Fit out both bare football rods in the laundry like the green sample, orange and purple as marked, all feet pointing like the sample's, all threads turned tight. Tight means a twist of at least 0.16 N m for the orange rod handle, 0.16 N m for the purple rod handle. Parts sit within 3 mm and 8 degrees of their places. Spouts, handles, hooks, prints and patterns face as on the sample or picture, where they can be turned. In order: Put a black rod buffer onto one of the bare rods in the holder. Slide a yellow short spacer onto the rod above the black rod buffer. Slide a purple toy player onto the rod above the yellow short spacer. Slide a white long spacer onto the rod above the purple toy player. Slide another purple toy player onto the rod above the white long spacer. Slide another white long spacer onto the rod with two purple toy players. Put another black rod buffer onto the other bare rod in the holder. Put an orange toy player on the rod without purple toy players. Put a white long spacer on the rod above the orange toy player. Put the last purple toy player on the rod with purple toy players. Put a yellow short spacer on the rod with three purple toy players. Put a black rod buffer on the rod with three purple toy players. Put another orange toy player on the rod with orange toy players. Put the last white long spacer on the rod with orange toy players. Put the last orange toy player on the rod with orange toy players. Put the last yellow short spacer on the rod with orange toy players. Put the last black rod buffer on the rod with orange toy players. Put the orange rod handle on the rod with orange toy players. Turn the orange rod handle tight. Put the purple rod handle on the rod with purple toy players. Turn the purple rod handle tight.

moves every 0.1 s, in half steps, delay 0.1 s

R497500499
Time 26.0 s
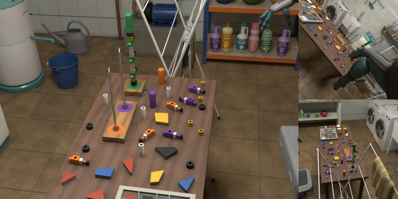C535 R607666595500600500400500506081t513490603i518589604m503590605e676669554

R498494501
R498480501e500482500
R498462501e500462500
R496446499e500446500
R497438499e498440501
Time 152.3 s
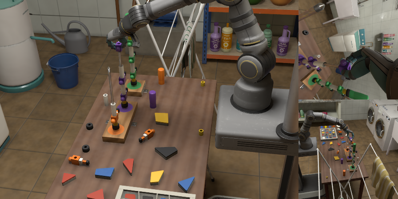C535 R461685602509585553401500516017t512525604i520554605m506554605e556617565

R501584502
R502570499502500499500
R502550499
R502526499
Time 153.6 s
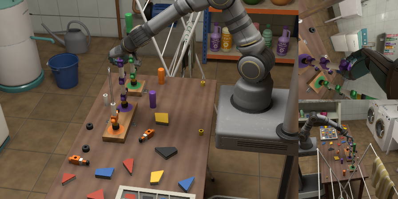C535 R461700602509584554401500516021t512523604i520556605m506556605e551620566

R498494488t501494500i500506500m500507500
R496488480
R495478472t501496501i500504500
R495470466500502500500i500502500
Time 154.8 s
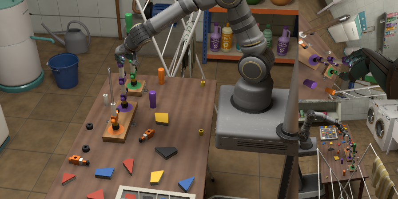C535 R472694592524588541413500550035t512516605i520563605m506563605e555616560

R547518521492544507500
R546522525492544507500
R546526531492542507500
R545528536492542507500
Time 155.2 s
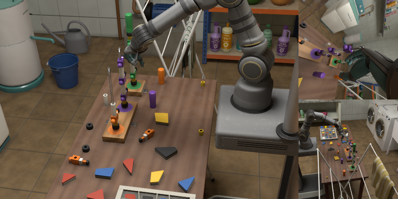C535 R481698595529591529430500571035t512516605i520563605m506563605e556616561

R545532540492544509500
R545536540492544509500
R548540543494544508500
R548540545495542510500
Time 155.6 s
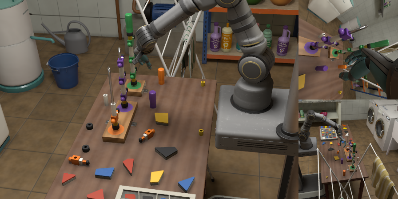C535 R489704602530594516451500587035t512516605i520563605m506563605e555617563

R552542548497544509500
R552544550497544509500e493508525
R554546550497544511500
R556546549497542511500
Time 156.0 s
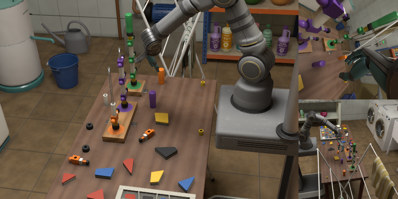C535 R497711610528596507473500596035t512516605i520563605m506563605e554618565

R558546548499542511500
R560544550499542511500
R564546549499542511500
R566546548502542512500
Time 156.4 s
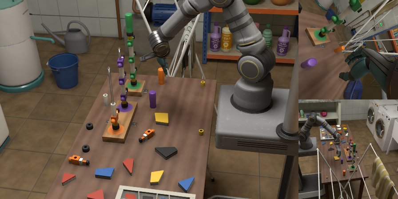C535 R508721619521598499502500600035t512516605i520563605m506563605e552620570

R570548549502544512500
R572548548504544511500
R575550549504544511500
R577550549504542511500
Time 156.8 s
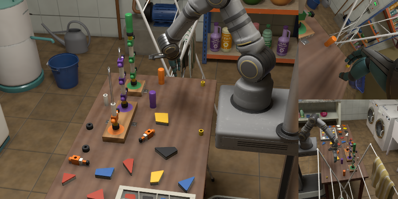C535 R521730628513599496529500596035t512516605i520563605m506563605e551623575

R579552548506542511500
R581554549506542513500e497526541
R582556551508542512500
R584558552508542512500
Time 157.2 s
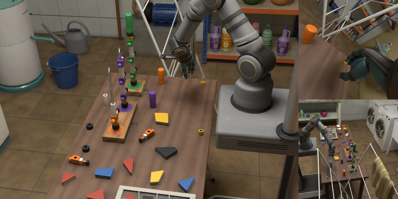C535 R535739637504600497553500585035t512516605i520563605m506563605e550627582

R582556551509540510500
R577554549509538510500
R563544538509530508500
R547532529506522506500
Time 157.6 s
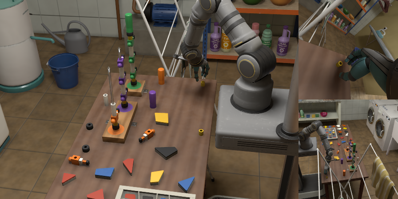C535 R547748645499600501570500572035t512516605i520563605m506563605e549632588

R526518515
hold
hold
hold
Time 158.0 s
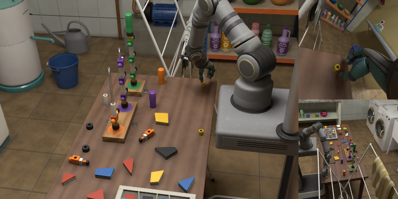C535 R552751647497600504575500567035t512516605i520563605m506563605e548636591

hold
hold
hold
R498498501
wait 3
R492518507
R486536515
R484544516
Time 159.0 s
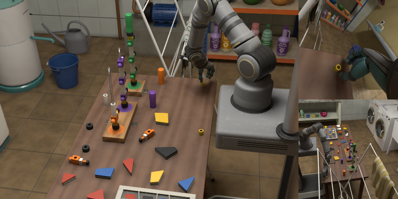C535 R551754648497600504575500567035t512516605i520563605m506563605e547638592

R489536510500498500500
R495520504
R498508501
hold
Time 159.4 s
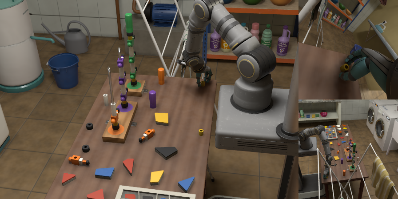C535 R549759650497600504574500567035t512516605i520563605m506563605e545643594

hold
Rt500503500i500498500m500497500
R500500500502502499500t500509500i500492500m500491500
Rt500512500i500489500m500488500
R500500500500502500500t500512500i500488500m500488500
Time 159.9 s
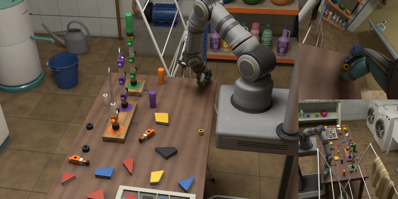C535 R549759650497600504574500567026t512520605i520558605m506558605e544643594

Rt501502499i500499499m500498499
Rt501506498i499498499m499497498
Rt501511496i499497498m499496497
R497494499i499495499
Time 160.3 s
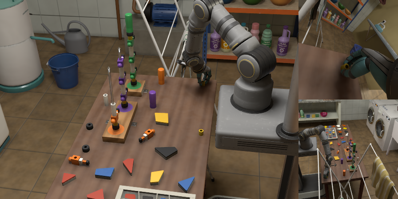C535 R549759650497600504575500566013t513527604i520553605m505552604e545643594

R494472496500498500500t500509498e515476493
R486446490500492500500t500508498
R467422475500482500500
R446410457500470500500i499495499m500495499
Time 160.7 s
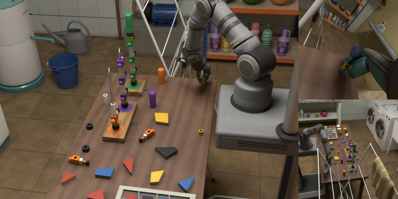C535 R547751648496600504572500570012t512528604i520552605m505552604e547636591

R425410443500460500500
R414416435499456498500
R407420435499456498500
R406420438500460500500
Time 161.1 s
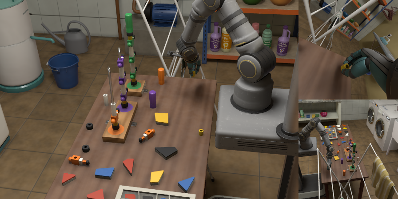C535 R535737639496600503555499584012t512528604i520552605m505552605e550626581

R407416442500464500500
R411412445500468500500
R413408446498472501500
R414406448498474501500
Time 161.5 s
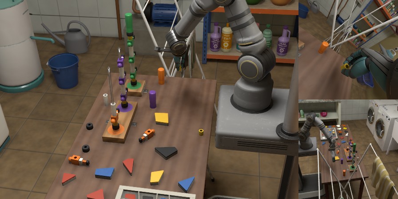C535 R517720627495600503533499594012t512527604i520552605m505552605e557617569

R414406450498474501500
R414406450500476500500
R411406451499478498500
R409408452499480498500
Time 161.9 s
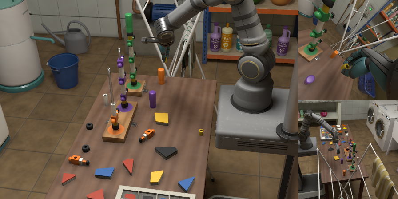C535 R503705619495600502520499598012t512527604i520552605m505552605e561615564

R403412454499482498500
R400416457500486500500
R395420461500490500500
R391424464499492498500e447526517
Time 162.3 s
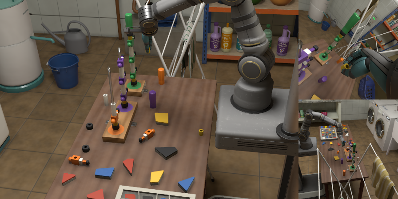C535 R484688609496600501509499600012t512527604i520552605m505552605e557616562

R393432468499494498500
R396440473
R413452480500498500500
R436464485
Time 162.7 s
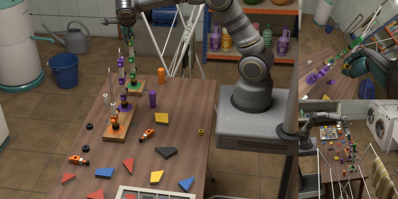C535 R466677604497600500507500600012t512527604i520552605m505552605e545622565

R464480493
hold
hold
hold
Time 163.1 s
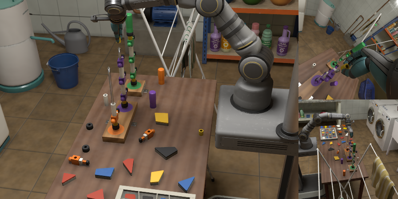C535 R461674603497600501506499600012t512527604i520552605m505552605e541625565

hold
hold
Ri499494498
R501498504
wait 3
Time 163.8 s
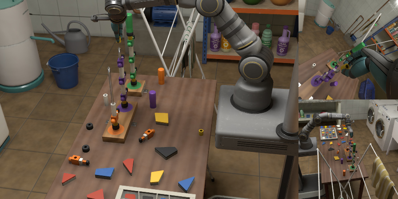C535 R461674603497600501506499600012t512527604i520552605m505552605e542625565

R500500500
hold
R500508500
R499522498499500503500
R499532498
R502532499
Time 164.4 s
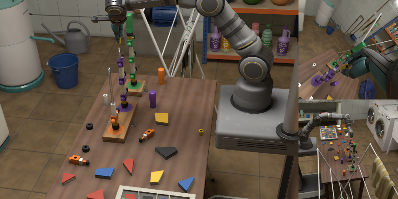C535 R461676603496600500506500600012t512527604i520551605m505552605e542625565

R500530500
R500530500
R500540500
R500554500
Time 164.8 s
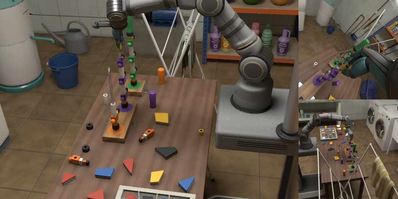C535 R461682603496600500506500600012t512527604i520551605m505552605e541625565

R501560502
R501554502
R500536500
R500516500501500502500
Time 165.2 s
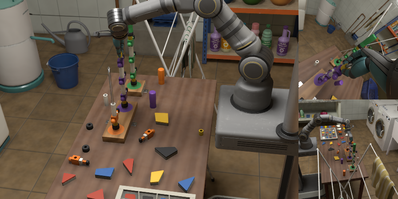C535 R461692603496600500506500600012t512527604i520551605m505552605e540627565

hold
hold
hold
R500500500t500504499i500497499m500498499
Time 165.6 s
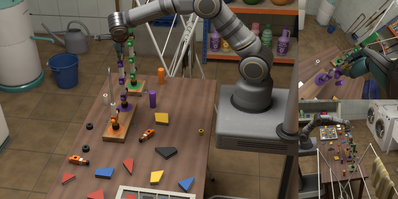C535 R461693603495600501506500600012t512527604i520551605m505552605e540627565

R501502502t501500500i500499500m500499500
R504500501t500499500i500501500m500501500
R508498499t500499500i500502500m500502500
R518490498t500498500i500503500m500503500
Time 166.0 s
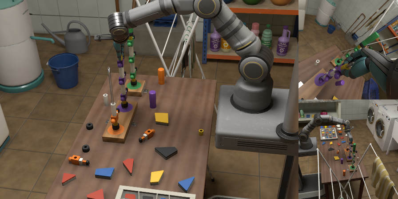C535 R462693603495600501506500600015t512525604i520552605m505553605e540626565

R528486495t500497500i500503500m500503500
R537490479500498500500t500492500i500509500m500509500
R541504457500496500500t501488500i500514500m500512500
R536524429499492498500i500510500
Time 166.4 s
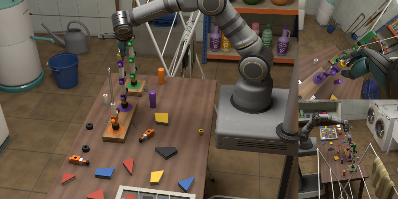C535 R467692600495600501506500600026t512521604i520559605m505559605e546622563

R529544407499490498500e518484479
R517558396499488498500
R510564394500488500500
R501566394498486501500t500499500
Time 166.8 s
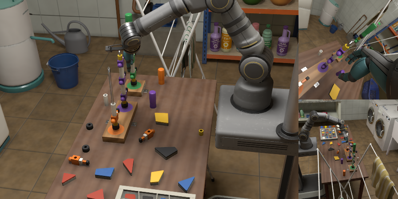C535 R471700584495600500500499600042t513513604i520567605m505567605e547620559

R496568396498486501500
R487568397498484501500
R480570399500482500500
R468570403500480500500
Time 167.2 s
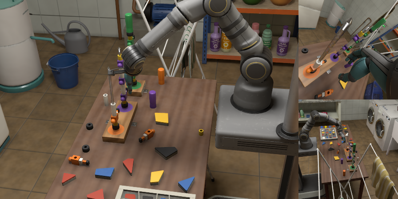C535 R471712565495600500490500600042t513512604i520567605m505567605e541624554

R454570412500478500500
R438572426498472501500
R424574441498466501500
R412574463498462501500e441576494
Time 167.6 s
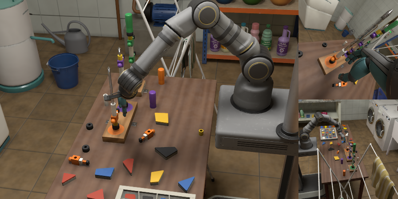C535 R462725550496600499476500597042t513512604i520567605m505567605e531634550

R405574485500460500500
R401576501499458503500
R402576509499458503500
R407576511499460503500
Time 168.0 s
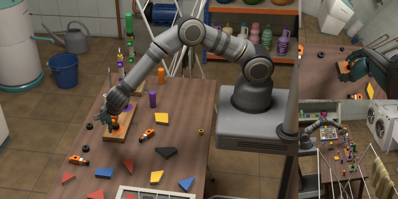C535 R445738546496600498453500588042t513512604i520567605m505567605e521649550

R415570511501464502500
R434558509501472502500
R453542505501480502500
R474522504
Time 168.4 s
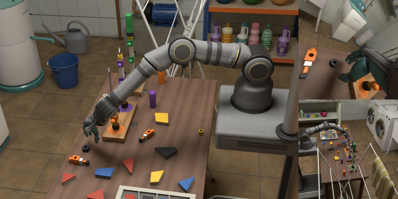C535 R432750547497600497436500577042t513512604i520567605m505567605e516664549

hold
hold
hold
hold
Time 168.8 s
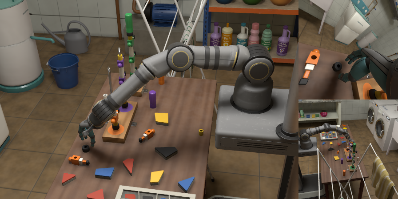C535 R429752547497600497434500575042t513512604i520567605m505567605e516666549

R488514495498500501500
R478530490499500503500
R480538490
R490530495501498502500
R497518499
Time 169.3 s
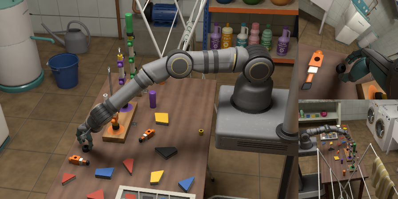C535 R426757546496600497434500575042t513512604i520567605m505567605e515675547

hold
hold
hold
Rt500503500i500497500m500497500
Rt500509500i500492500m500492500
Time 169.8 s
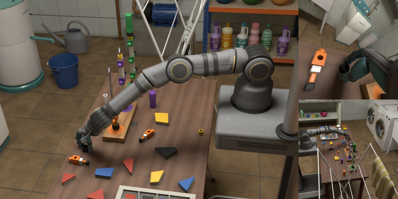C535 R426759545496600497433499574042t513512604i520566605m505566605e515676547

R501498502500502500500t500512500i500488500m500488500
Rt500511500i500488500m500488500
Rt500501500i500499500m500499500
Rt500505499i499498499m500498499
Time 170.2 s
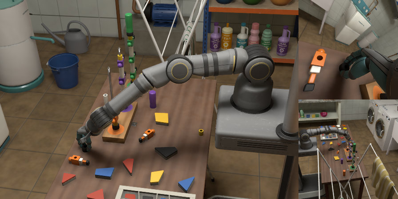C535 R426759546496600497434499575022t513521605i520556606m505555606e515676547

Rt501510497i499497498m500497498
R501496502i499495499
R499474504t501510497i500494499m500495498
R501446508500502500500t501509498
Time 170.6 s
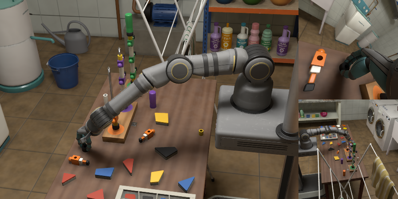C535 R426758546496600497434499575020t513523604i520557605m505556605e515675547

R502412518500506500500
R503388528499512498500
R506376538499516498500e514422529
R509374546499516498500e517426532
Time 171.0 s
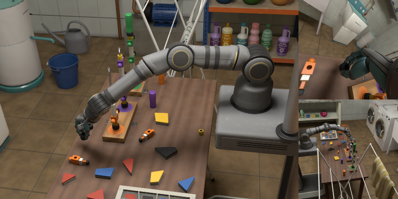C535 R426740550496600497438500579020t513523604i521556605m505555605e517662550

R510376551501516497500e521432531
R512378557501518497500
R517382560501516497500
R524384566500516500500
